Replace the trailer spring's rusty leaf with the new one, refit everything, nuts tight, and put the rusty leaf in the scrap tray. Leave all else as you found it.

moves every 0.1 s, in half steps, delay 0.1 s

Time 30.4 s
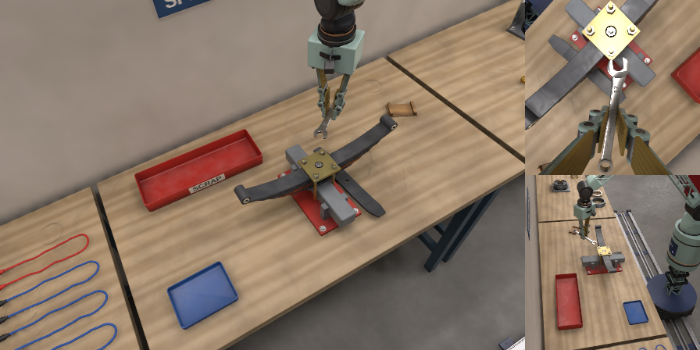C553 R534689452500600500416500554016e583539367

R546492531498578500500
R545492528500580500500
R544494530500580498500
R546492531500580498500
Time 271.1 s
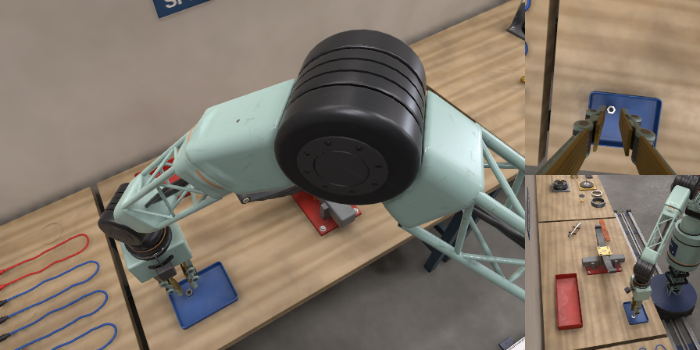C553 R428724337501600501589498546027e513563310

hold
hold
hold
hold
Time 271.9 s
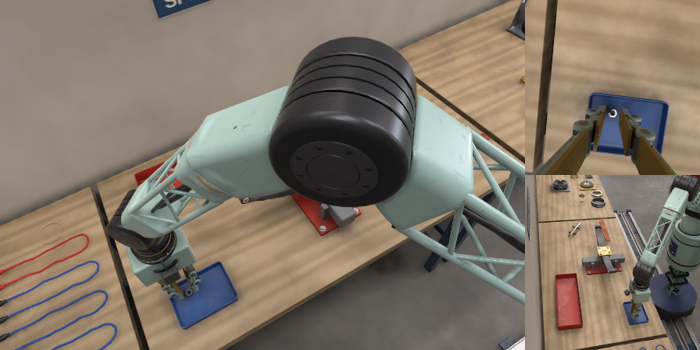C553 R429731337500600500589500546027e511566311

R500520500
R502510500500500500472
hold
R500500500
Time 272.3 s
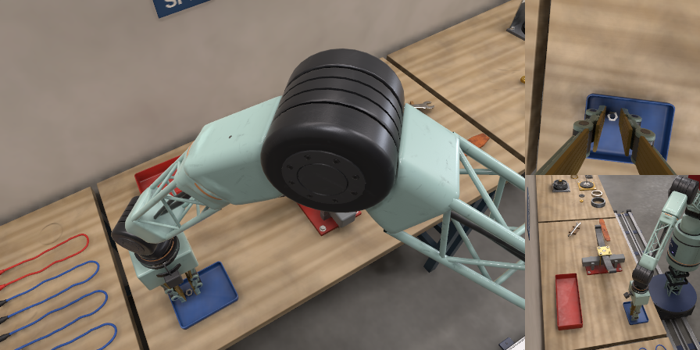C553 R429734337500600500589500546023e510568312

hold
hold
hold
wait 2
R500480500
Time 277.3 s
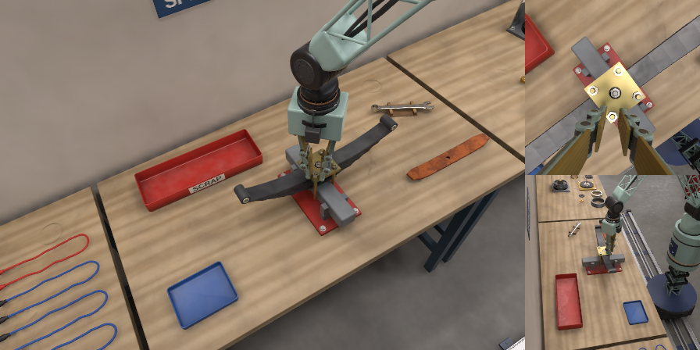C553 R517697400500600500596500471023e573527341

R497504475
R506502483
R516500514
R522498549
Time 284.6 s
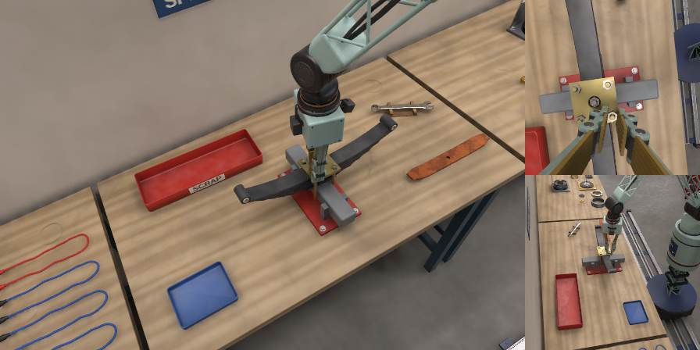C553 R517698401500600500521500402016e572527342

R498500500500502500500
R498500500500526500500
R498500500500558500500
R498500500500562500500
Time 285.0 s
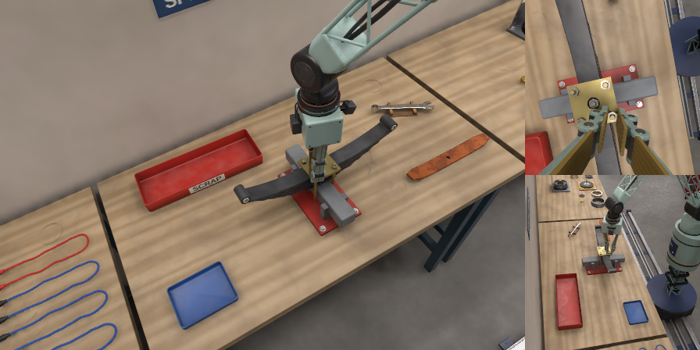C553 R517698401500600500508500400016e572527342

R500500500500534502500
R500500500500510502500
hold
hold
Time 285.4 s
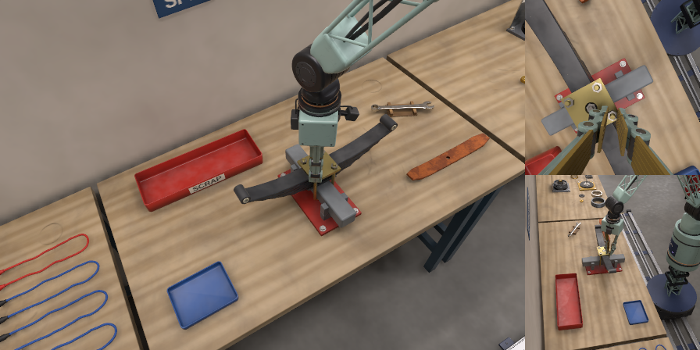C553 R517698401499600500486500401017e573527342

R500500500500502498510
R500500500500502500506
hold
hold
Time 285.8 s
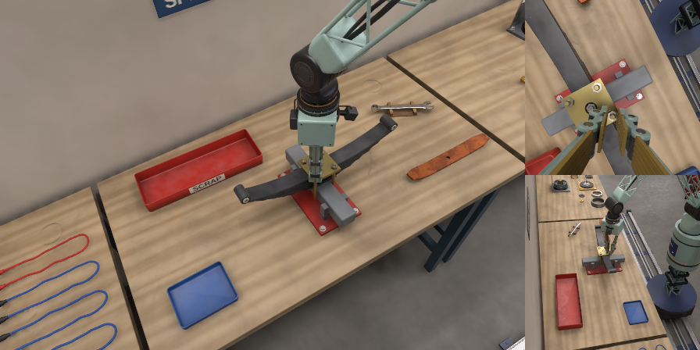C553 R517698401500600500486500401023e572527342

hold
hold
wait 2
R502472500
R505448505500500500522
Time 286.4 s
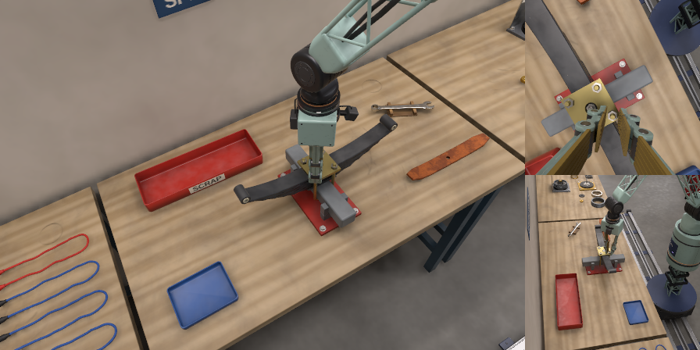C553 R517696401500600500485500401023e573527341

R521440523
R540456548500498500500
R565472573
R581478590498498500500
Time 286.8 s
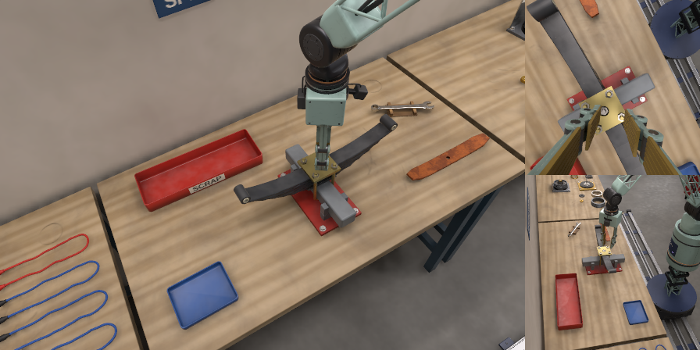C553 R525686410499600500486500401045e582523342

R587482599500498498500
R587484599500496498500
R588482597
R587484601502498498500
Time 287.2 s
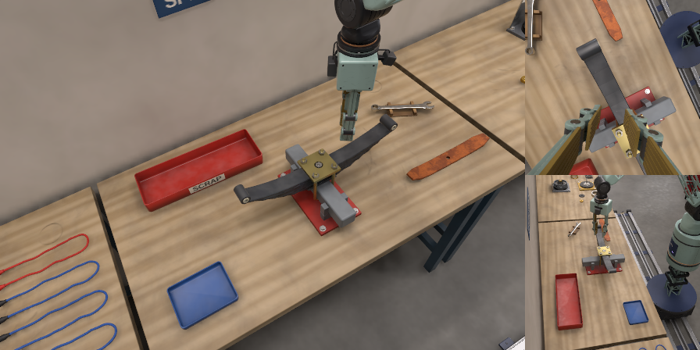C553 R544682431498600499489498401045e592524352

R587486599503498496500
R587492599505498497500
R585508598505496497500
R586522594
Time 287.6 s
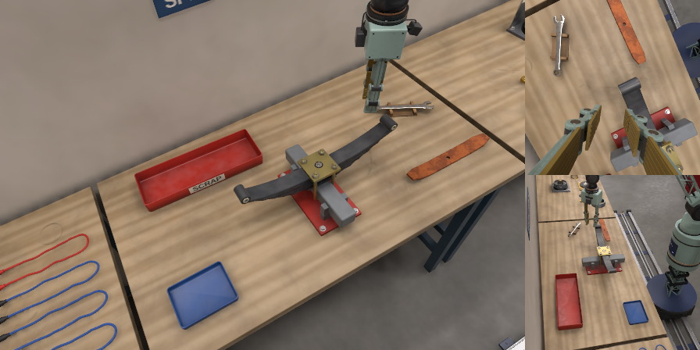C553 R563680452499600499491498400045e601529363

R580546592
R575568585505498497500
R570580580504496499500
R568584580
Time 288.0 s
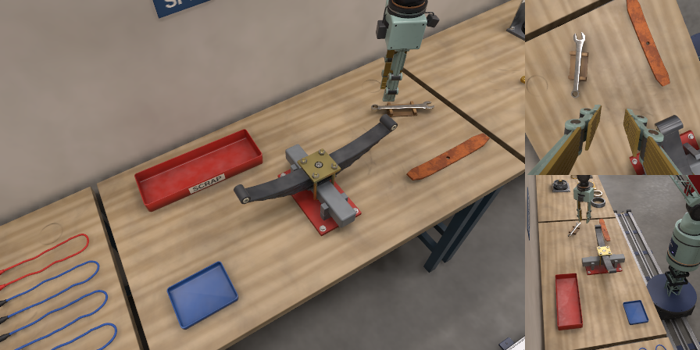C553 R579693470499600498493498400045e608540379

R568584580
R566584578505498497500
R566582576
R563578571506498499500
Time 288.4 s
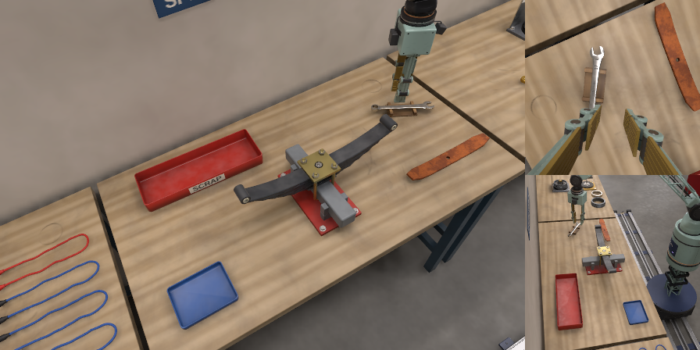C553 R594710487500600497494497400045e614556396

R549564555
R533544539506498499500
R513522520
hold
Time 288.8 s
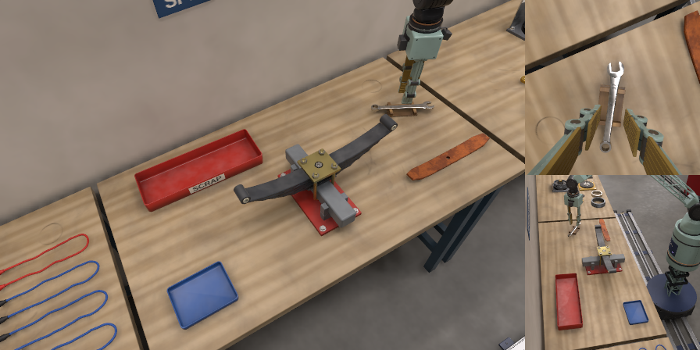C553 R602720496499600498495498400045e618566403

hold
hold
R500524498
R500544498
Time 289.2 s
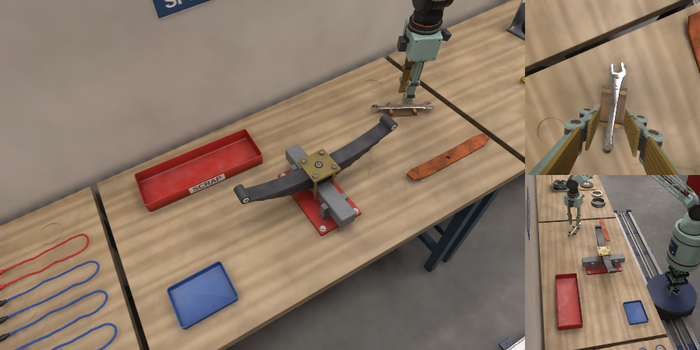C553 R602720496500600500495500400045e618565403

R500554500
R498544498
R500534498
R500528500502502500460
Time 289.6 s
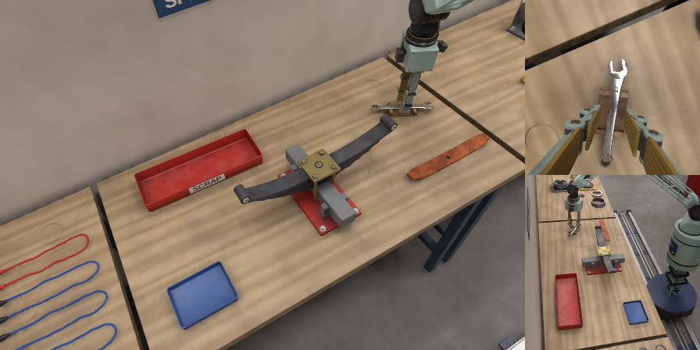C553 R602731496500600499495499400045e617571407

R500514500502502500460
R500504500500500500460
R500500500
R500500500500500500466
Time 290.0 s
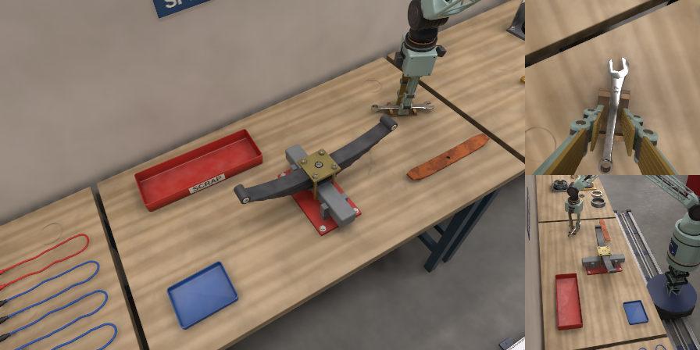C553 R602733496500600500495500400019e617572407

hold
hold
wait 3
R500492500
R500480500
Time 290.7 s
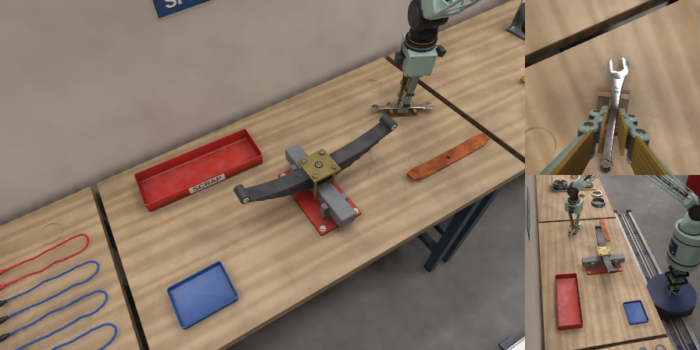C553 R602733496500600500495500400016e617571407

R498462498500496500500
R495450491500492500500
R489434476500480500500
R483422461498466500500
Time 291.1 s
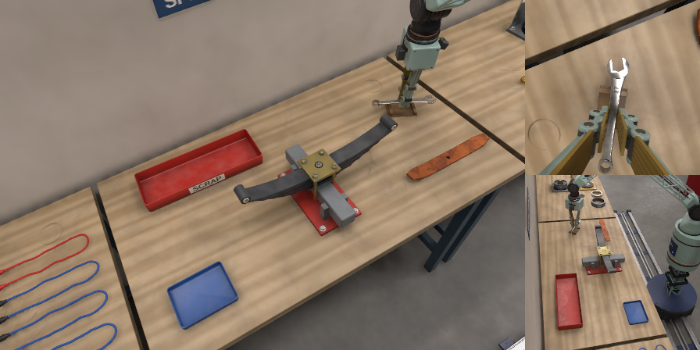C553 R601723494499600501502501400016e617564402

R477404448498452498500
R472396442498446498500
R470392435496442499500
R470394435494440499500
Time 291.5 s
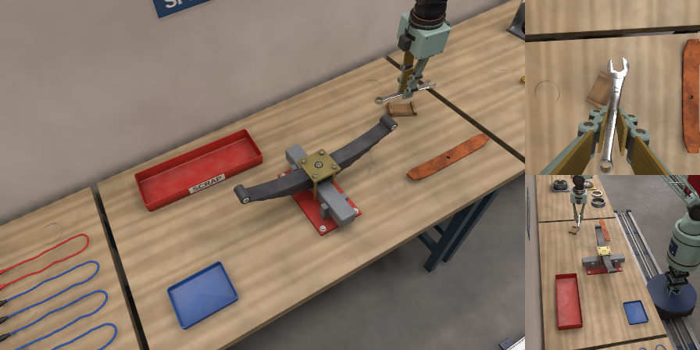C553 R595701481500600503540503409016e615546387

R469404431494436499500
R466416425494432499500
R462440420496428499500
R461464418494424499500
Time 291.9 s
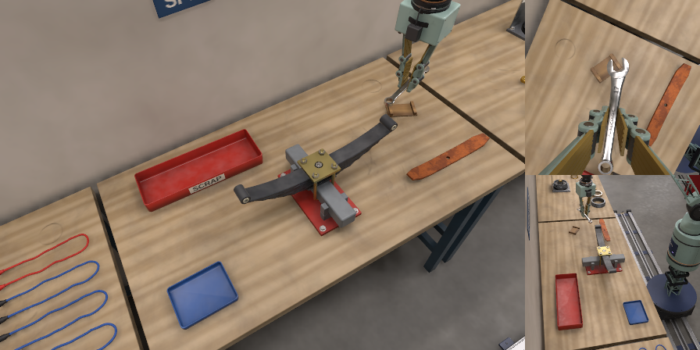C553 R588684465500600502580502440016e613531370

R461482418494424497500
R461490418496424499500
R461494416496422499500
R463496416496422499500
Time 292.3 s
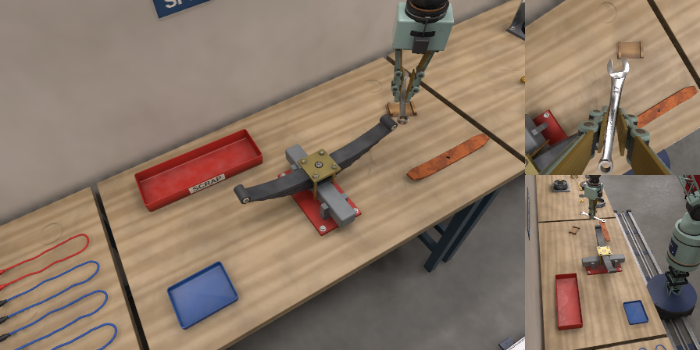C553 R580681448500600502600500494016e610523358

R463498418496424499500
R463500416496424501500
R461502416496422501500
R461504416496422499500
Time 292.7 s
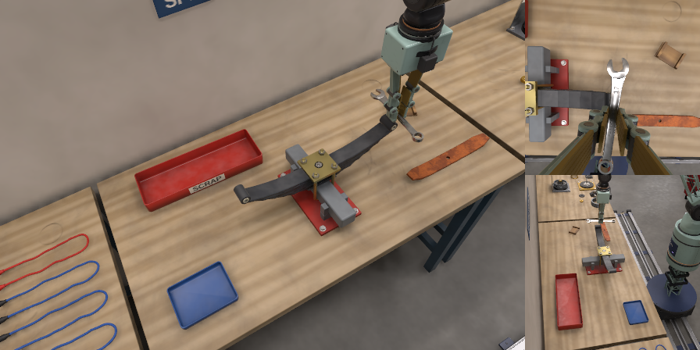C553 R572681430500600502587499550016e607518348

R461514418496424499500
R461524416496424499500
R463540418496424501500
R466550423496430501500
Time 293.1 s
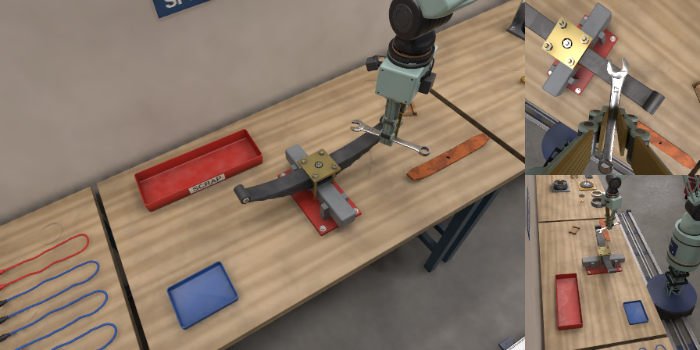C553 R563686412501600501545499589016e601515341

R475560446498452502500
R486562472498474502500
R491548491
R491526495498498502500
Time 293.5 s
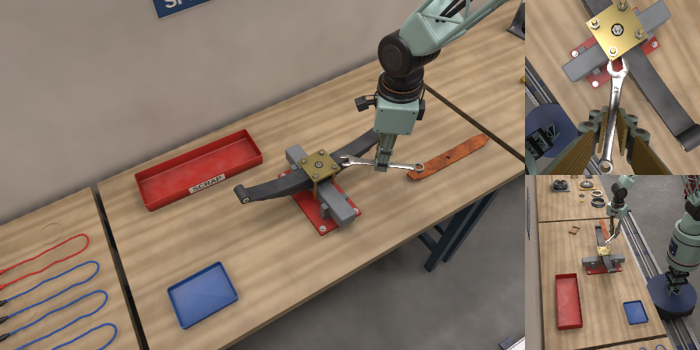C553 R559698404501600500522500597016e595519344

R492506497
hold
hold
hold
R496500497
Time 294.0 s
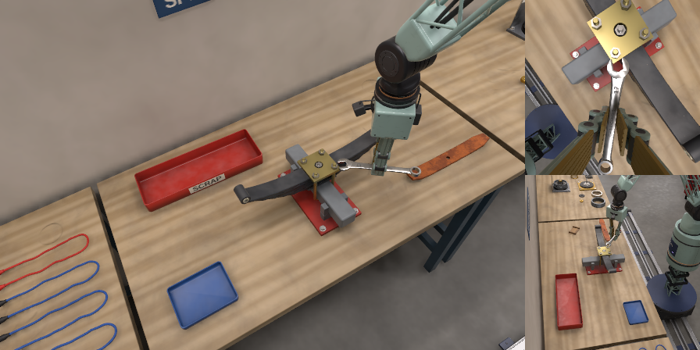C553 R558699404500600500522500597016e595519344

R492498497
R494498501
R497498506500498500500
R499500510500492502500
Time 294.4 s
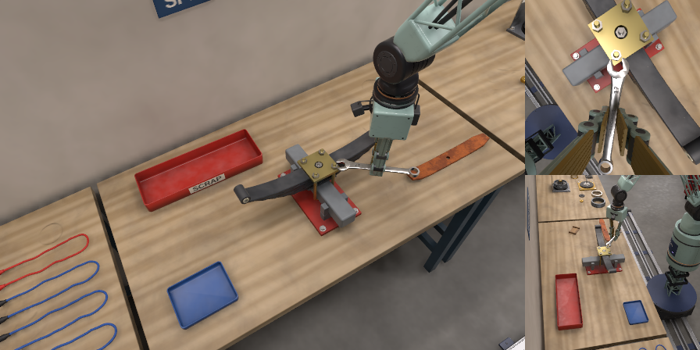C553 R557699404500600500522500598016e594520344

R498500514500488502500
R498500514502486500500
R496500514502488500500
R495498509504490501500
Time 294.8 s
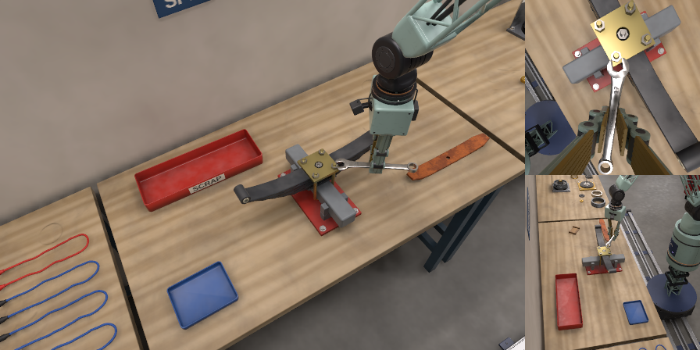C553 R557699406500600499512501599016e594521346

R493498507502490500500
hold
hold
R500500500502500502500
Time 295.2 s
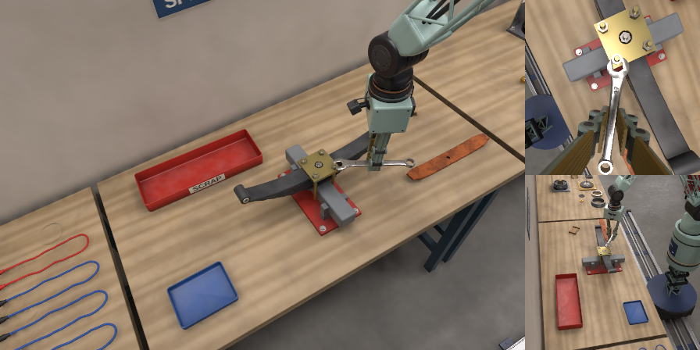C553 R556699408501600500506500600016e593521346

hold
hold
R492498501500496500500
R486500502500494500500
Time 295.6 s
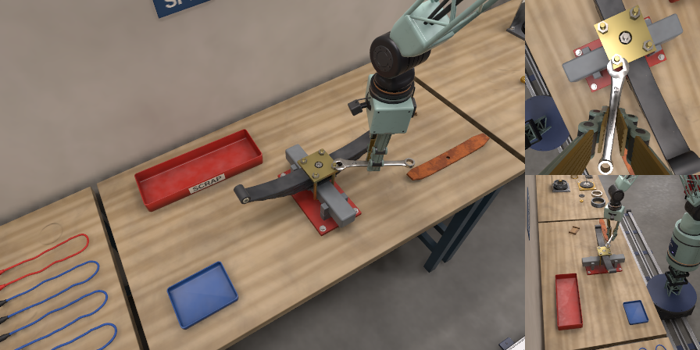C553 R556699408500600500506500600016e593521346

R486500500
R493500495500502500500
R496498485500516500500
R498498473500530500500
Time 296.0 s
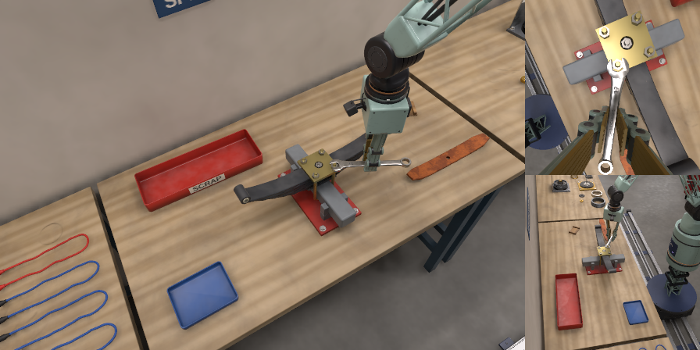C553 R553699407500600500506500600016e592521346

R494498467500540502500
R491500462497546504500
R487498460496550501500
R483498459494552501500
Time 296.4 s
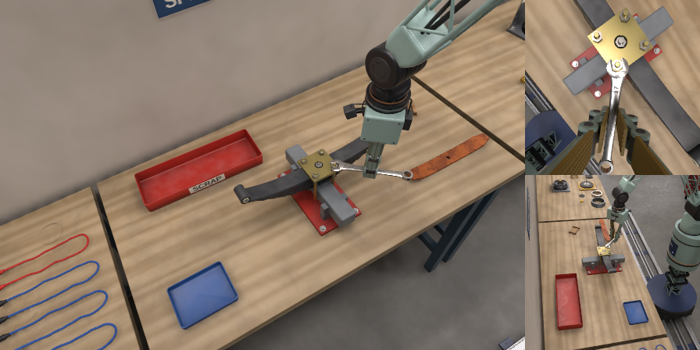C553 R552699400500600502537498593016e591519341

R477500461495554503500
R473502460495558505500
R467500463495560503500
R462500467495560503500
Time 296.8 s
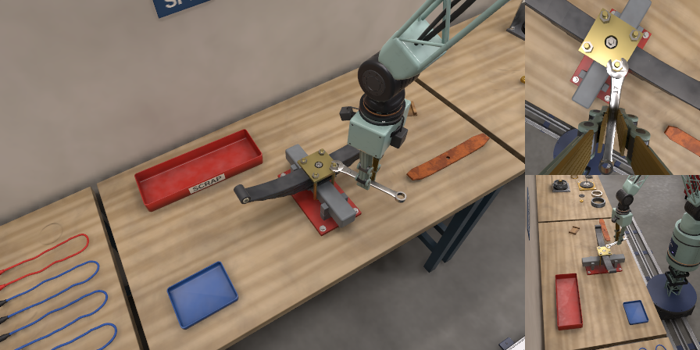C553 R547699392501600502571498570016e587518336

R460500470497560506500
R457502474499558508500
R456500480497556506500
R456500486497556506500
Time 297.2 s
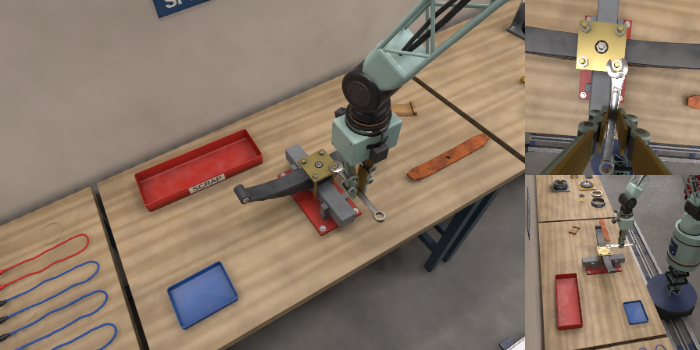C553 R539699386502600501594498534016e582519334

R457502490499554506500
R456502494499550506500
R460502499499546506500
R464500501499542506500
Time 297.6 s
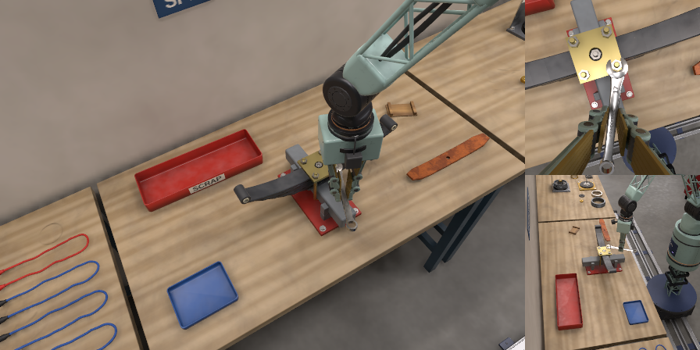C553 R531699384503600500600497497016e578520333

R475502503499526506500
hold
R496502501501504506500
hold
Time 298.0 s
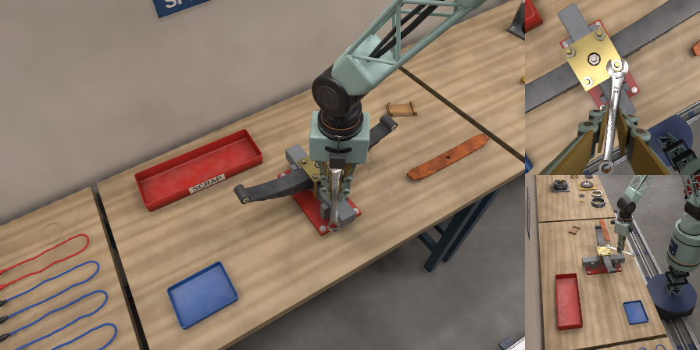C553 R527699384501600500599499483016e577521334

hold
R488500502500514500500
R481500504500522502500
R483500504500518502500
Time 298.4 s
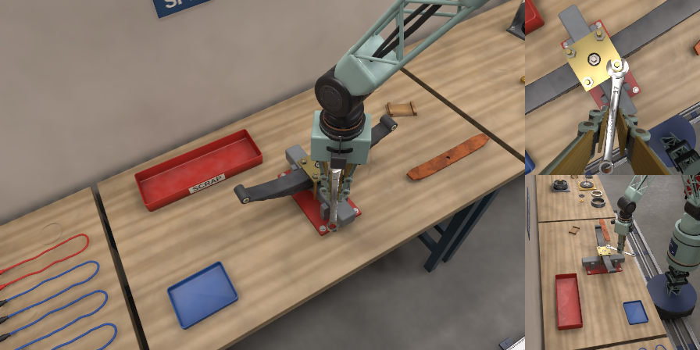C553 R526699384501600500598499478016e576521334

hold
hold
R487500504500514502500
R479500505500524500500
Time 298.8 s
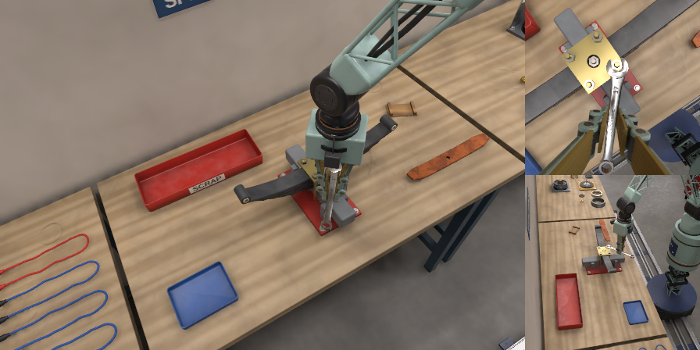C553 R525699385500600500596500473016e576522334

R483500506502520502500
R492500503501508504500
hold
hold
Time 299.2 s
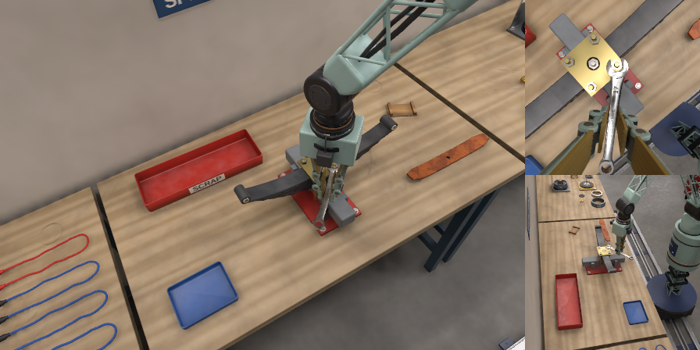C553 R523699385500600500594500465016e575522334

R487500506500514500500
R481500507500524500500
R483500508
R492500503502508502500
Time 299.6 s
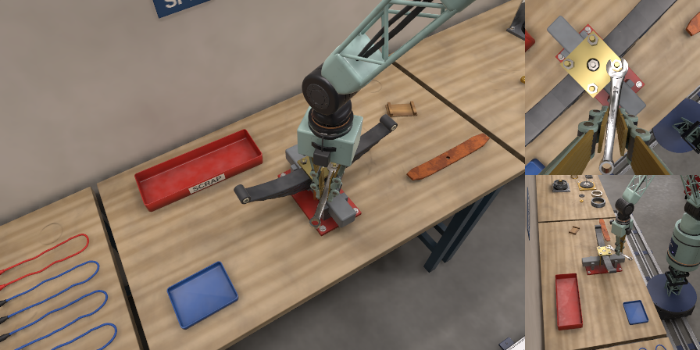C553 R521699386502600499590498456017e573523335

hold
hold
R487500508502516502500
R480500511502524502500
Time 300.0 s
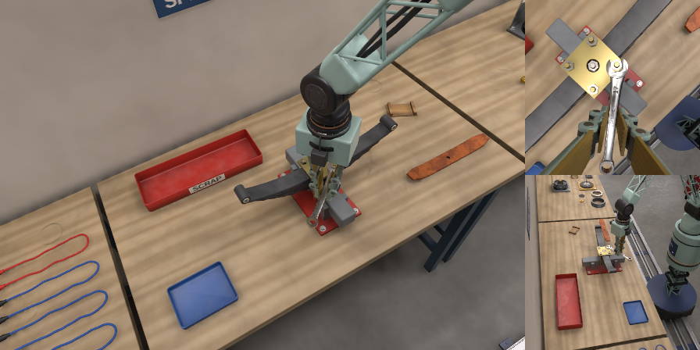C553 R521699386501600500590499456017e573523335

R478500511502522502500
hold
hold
R494498503503488506500
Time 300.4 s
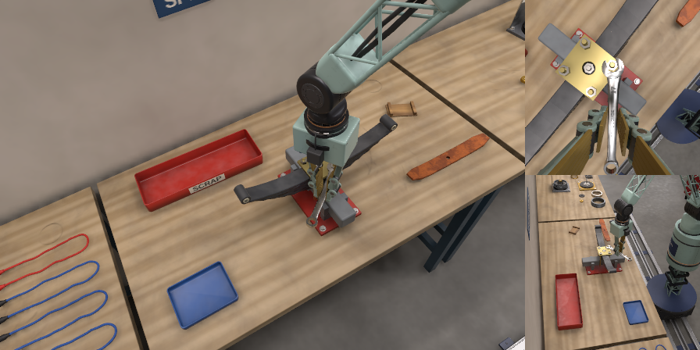C553 R521699386502600499586497448019e573524335

R505498497501474506500
R507498493501480504500
R501500490
R498498484
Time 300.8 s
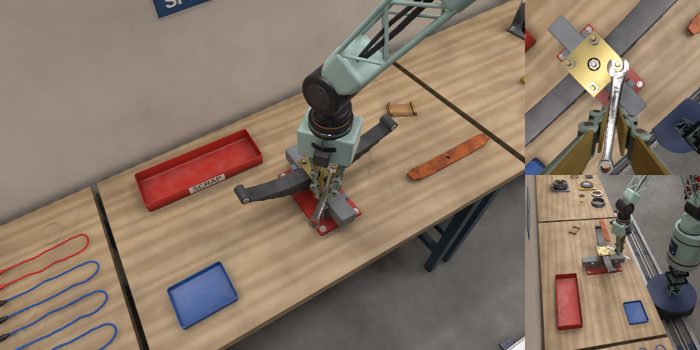C553 R522699385500600500592500461016e574522334

R497496479
R497484477
R496470481498496500500
R496460497498482500500
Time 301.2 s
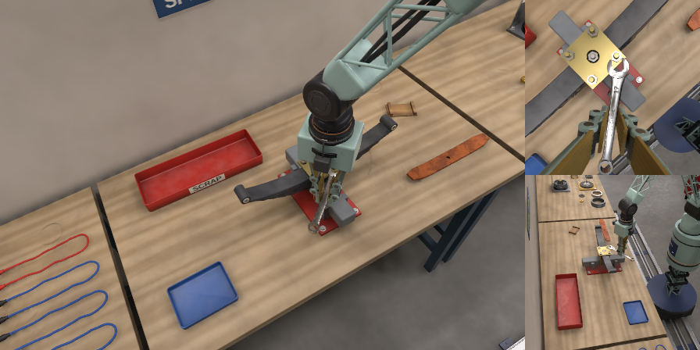C553 R521697381500600501592501461016e576520330

R492458517498462500500
R487470533498442500500
R486486543500430500500
R484496546500424500500
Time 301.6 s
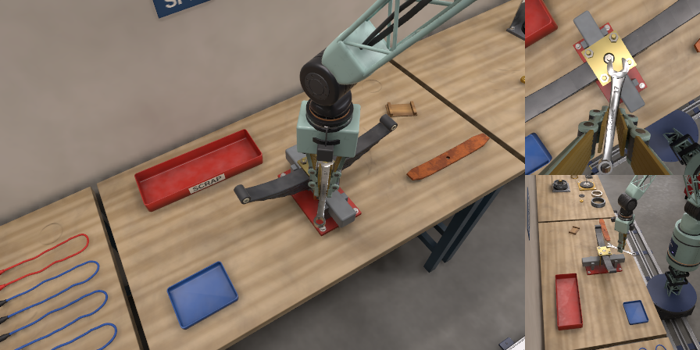C553 R519690385500600499600500493016e578519331

R484498546502422500500
R484498544504422501500
R484498544504422501500
R484500544502422500500
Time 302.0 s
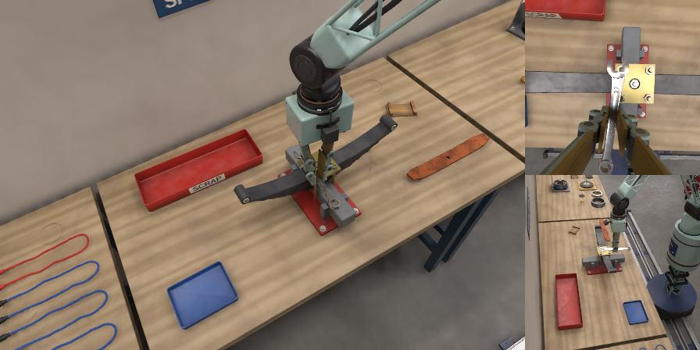C553 R515689395500600499587500550016e575523336

R484500544502424500500
R484500544502424502500
R484502544502422502500
R484502546502422502500
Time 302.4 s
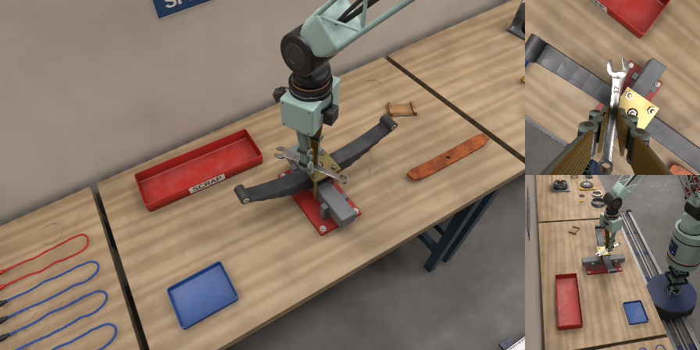C553 R512689404500600499545501590016e573527342

R484502544502422502500
R486502544502422500500
R484500544504424501500
R484500544504424503500
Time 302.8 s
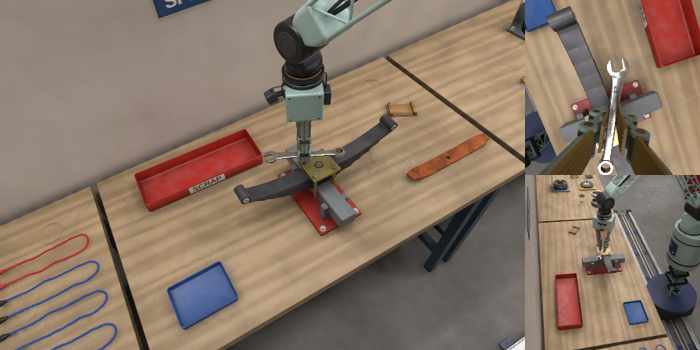C553 R509690414500600499487501599016e570532347

R484502544502422502500
R484502544502422502500
R484502544502422500500
R484500544502422500500
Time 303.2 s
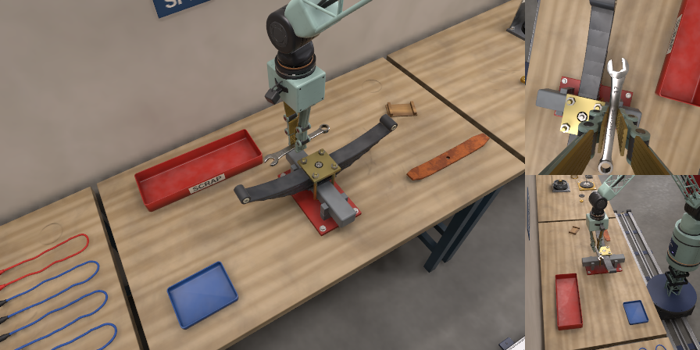C553 R505690423500600499434501575016e568537353

R484500544502424502500
R484502544502424502500
R484502544502422502500
R484504544502422500500
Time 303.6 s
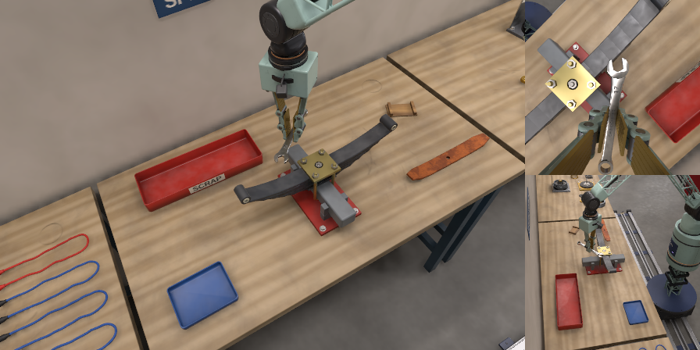C553 R502690433500600499403501526016e565543359

R486512543502426502500
R489528533502444502500
R493544521504464503500
R499540504
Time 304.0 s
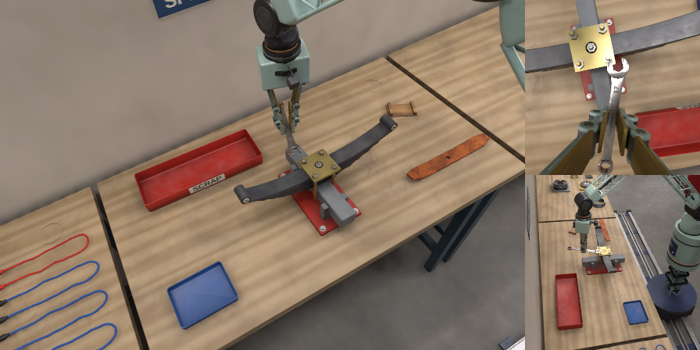C553 R499695441500600499402500478016e562549365

R505524493502496500500
R505506493
hold
R500498500500500500500
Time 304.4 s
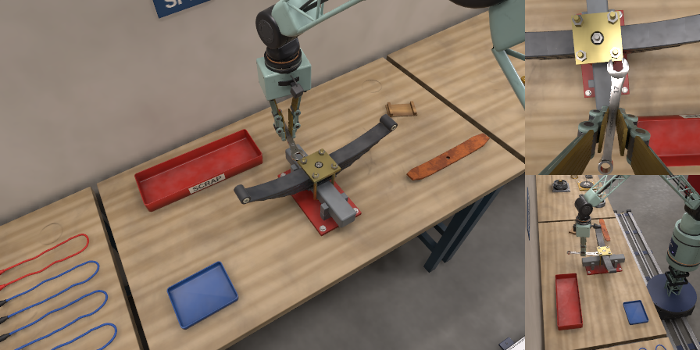C553 R499699441500600500404500474016e562549365

R500500500
hold
hold
R503498496
R505498493
